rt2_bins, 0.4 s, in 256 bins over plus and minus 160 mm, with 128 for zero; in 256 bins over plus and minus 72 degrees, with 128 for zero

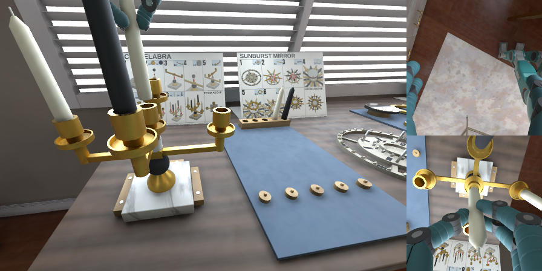R 428 -107 315, 0 2 -100, 27 96 2, 6, tips 0 -13 145, 12 10 146, -12 11 146. L 221 468 396, 0 0 -100, 0 -100 0, 126, tips 0 75 145, 12 -74 147, -12 -74 147. Base. Head -34 30. Camera 182 -50 278, 72 -48 -50, -56 -83 0

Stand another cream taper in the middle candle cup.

0 128 128 117 128 128 128 255 128 128 128 128 128 128 128 128 128 128 128 128 128 128 128 0 128 128 128 128 128 128 128 128 128 128 128 128 128 128
